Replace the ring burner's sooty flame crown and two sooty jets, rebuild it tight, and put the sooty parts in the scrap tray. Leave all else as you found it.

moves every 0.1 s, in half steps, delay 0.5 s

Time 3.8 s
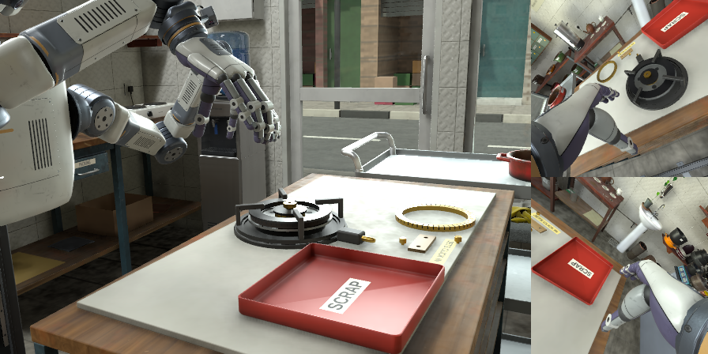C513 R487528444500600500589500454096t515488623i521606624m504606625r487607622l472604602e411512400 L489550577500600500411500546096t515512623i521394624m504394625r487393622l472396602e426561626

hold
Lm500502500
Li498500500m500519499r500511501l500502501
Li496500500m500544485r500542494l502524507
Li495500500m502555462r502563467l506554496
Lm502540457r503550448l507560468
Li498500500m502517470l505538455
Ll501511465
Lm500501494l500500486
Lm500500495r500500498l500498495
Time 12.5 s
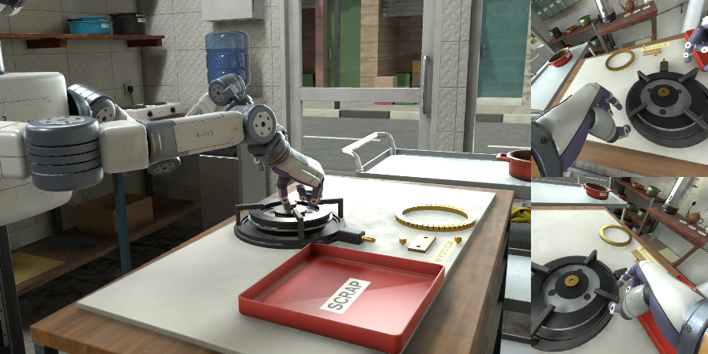C513 R515574509495593537599500515018t515523625i516569625m506543574r490540566l479539560e429532434 L503569567502595470400502498018t515477625i516431625m506457574r490460566l479461560e422570623

Ri498512503m500500502l500500501 Li498488503
Rt500496501r500500501 Lt500504501
hold
hold
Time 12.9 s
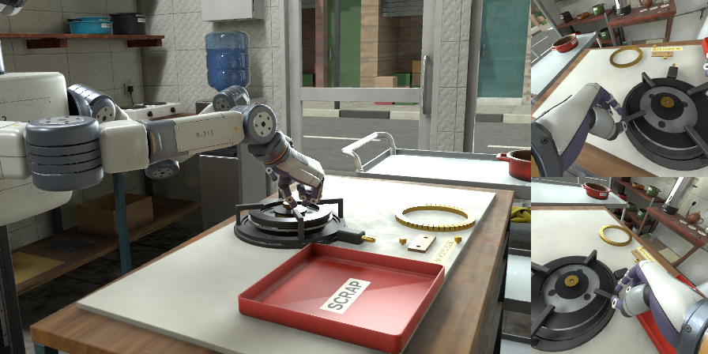C513 R515574509495593537599500515000t516536622i517556622m506543573r490540564l479539558e429532434 L506574564506593463401500486000t516464622i517444622m506456573r490460565l479461559e422572622

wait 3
Le497482512
Le493460525
Le490446533
Le490442531
Le492442527
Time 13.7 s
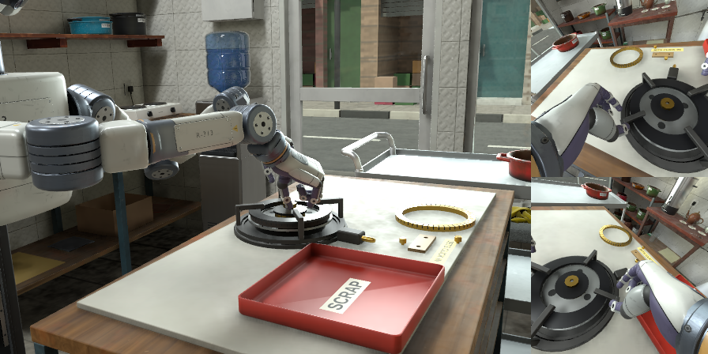C513 R515574509495593537599500515015t515525624i515568625m506543574r490540566l478539559e429532434 L506574564506593463401500485015t515475624i515432625m506456574r490460566l478461560e422572622

Le494444524
Le494450519
Le494450517
Le493452516
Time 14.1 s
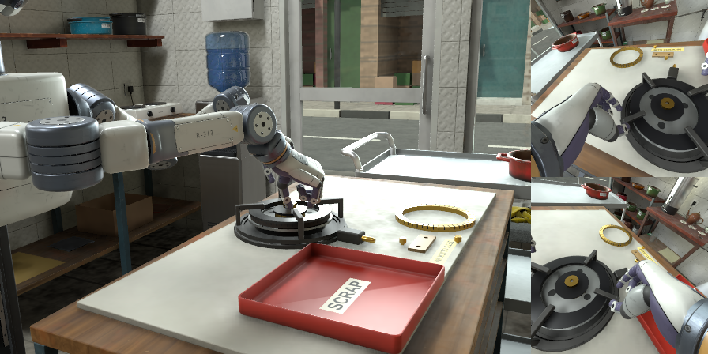C513 R515574509495593537599500515015t515525624i515568625m506543574r490540566l478539559e429532434 L506574564506593463401500485015t515475624i515432625m506456574r490460566l478461560e420564627

Le497454512
hold
hold
hold
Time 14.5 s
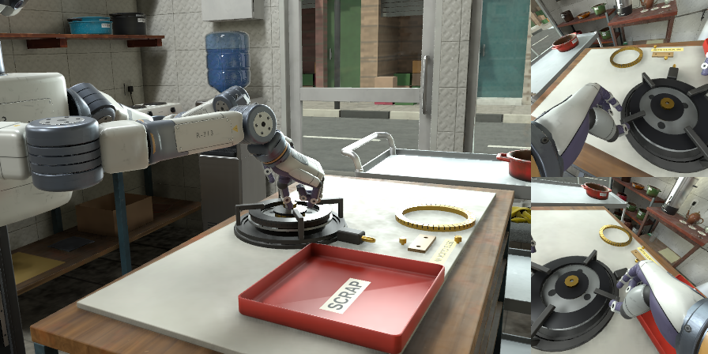C513 R515574509495593537599500515015t515525624i515568625m506543574r490540566l478539559e429532434 L506574564506593463401500485015t515475624i515432625m506456574r490460566l478461560e419554631

R502514501499500502500 L503514499
R502530501e501508507 L503530497502498501500e501512498
R502540501 L503538497e500522496
R503534499 L503534499e499528493
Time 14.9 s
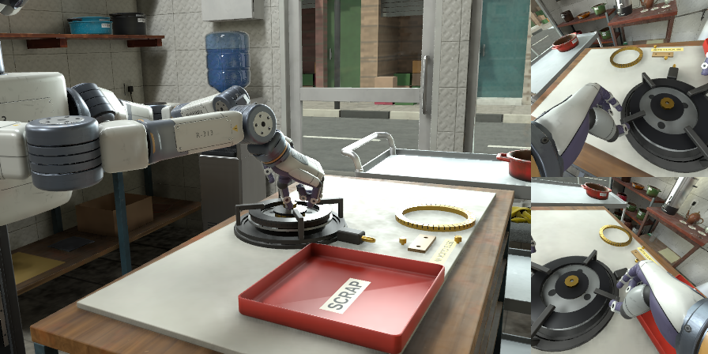C513 R515574509495593537599500515015t515525624i515568625m506543574r490540566l478539559e429532434 L506574564506593463401500485015t515475624i515432625m506456574r490460566l478461560e418548633

R500522500 L500522500e495522496
hold
hold
Rt500506500i500495500 Lt500494500i500505500
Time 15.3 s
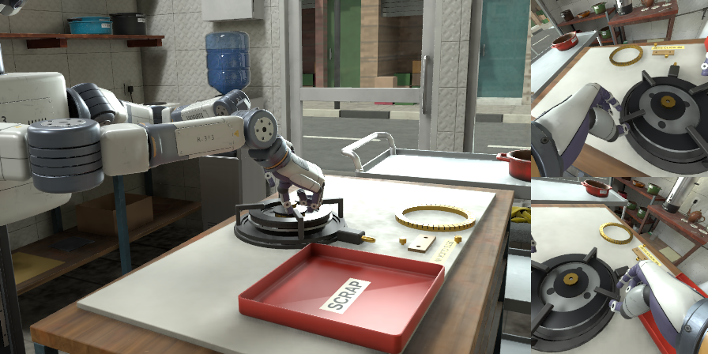C513 R515579509494593537599501515015t515525624i515568625m506543574r490540566l478539559e429533435 L507578564506593463401500485015t515475624i515432625m506456574r490460566l478461560e418550633

hold
Rt500506500i500495500 Lt500494500i500505500
Rt500505500i500495500 Lt500495500i500505500
Rt500504500i501495500 Lt500496500i501505500
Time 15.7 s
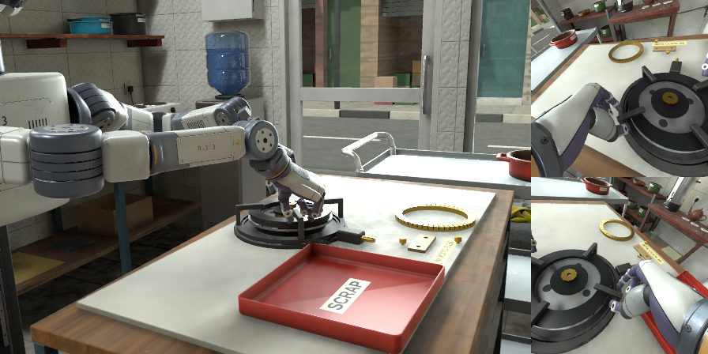C513 R515581509494593537599500515015t515525624i515568625m506543574r490540566l478539559e429535435 L507581564506593463401500485015t515475624i515432625m506456574r490460566l478461560e418552632

Rt500505500i501494500 Lt500495500i501506500
Rt500500499i501494500 Lt500500499i501506500
Rt500499500i500495500 Lt500501500i500506500
Rt501506498i501495498 Lt501494498i501505498
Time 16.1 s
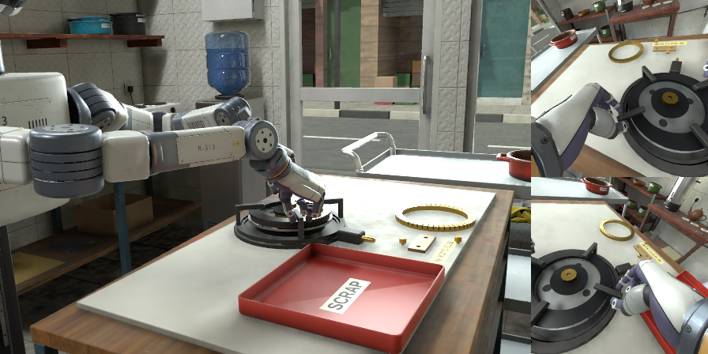C513 R515581509494593537599500515005t515532625i515562626m506543574r490540566l478539559e429535435 L507581564506593463401500484006t515468625i515438626m506457574r490460566l478461560e418552632

R500500500t501516496i502488495m500500497r500500498l501500498 Lt501484496i502512495m500500497r500500498l501500498
Rt502523492i503482492r500500497 Lt502477492i503518491r500500497
Rt502523491i503481491m500500497r500500497l501500497 Lt502477491i503520491m500500497l501500497
Ri504480491m500500497r500500497 Li504521491m500500497r500500497
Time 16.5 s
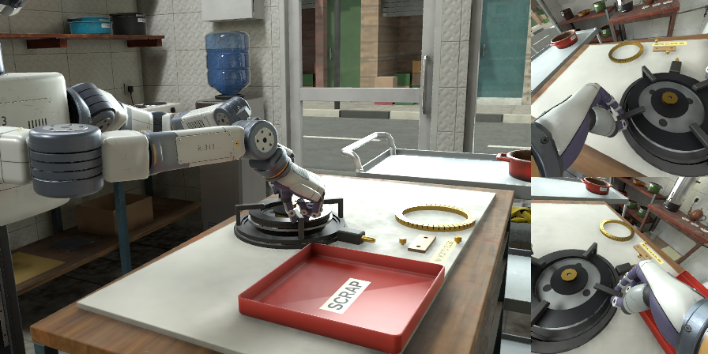C513 R515581509494593537599500515002t515533624i516557626m506543574r490540566l478539559e429535435 L507581564506593463401500484002t515467624i516443626m506457574r490460566l478461560e418552632

Rm500500497r500500497l500500498 Lm500500497r500500497l501500497
Rt503522492m500500497r500500497l500500498 Li497521490m500500497r500500497
Rm500500497r500500497l500500498 Lt503479492m500500497r500500497l500500498
Lm500500497r500500497l500500498
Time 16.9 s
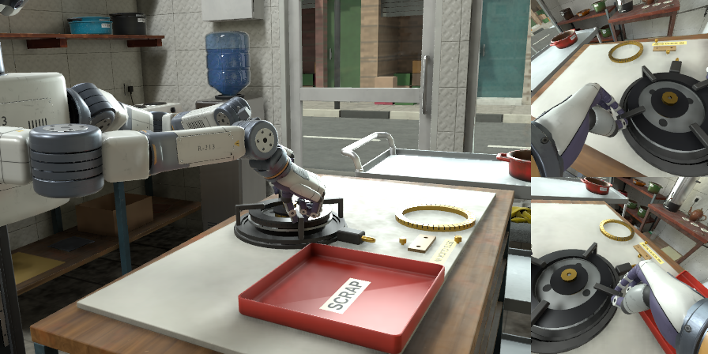C513 R515581509494593537599500515000t515536624i516556625m506544572r490540564l479539557e429535435 L507581564506593464401500484000t515464624i518443626m506456571r490460563l479461557e418552632

Rm500500497r500501497l500501498
Li504521491m500500497r499499498l500499498e499512497
Rm500500497l500501498 Le497532492
Rr499501499 Le498550484
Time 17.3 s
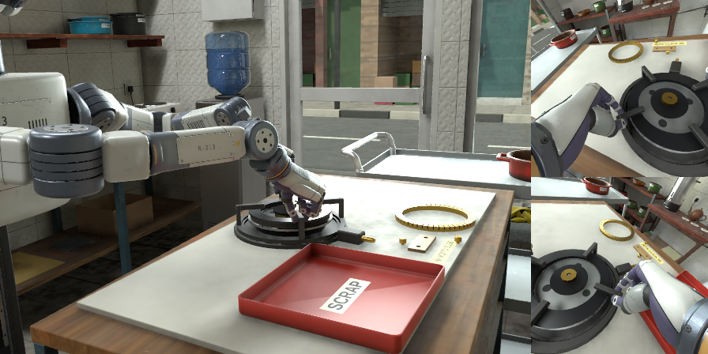C513 R515581509494593537599500515000t515536624i516556625m506544568r490540560l479540554e429535435 L507581563506593463401500484000t514464624i516443625m506456567r491460560l479461554e418552632

Lm500499499r500499499l500499499e501558478
Rm500501499r499501499l500501499 Le503562473
Le505564469
Lr500498499l500499500e505566465
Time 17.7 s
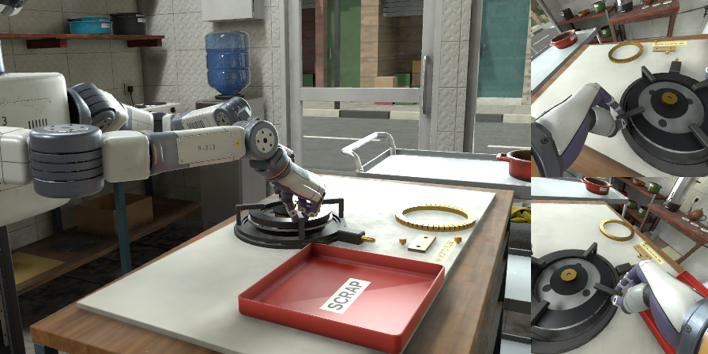C513 R515581509494593537599500515000t515536624i516556625m506544565r491541557l479541552e429535435 L507581564506593463401500485000t514464624i516443625m506456564r490460557l479460552e418554631

Rr500502499 Le507566459
Le508562458
hold
hold
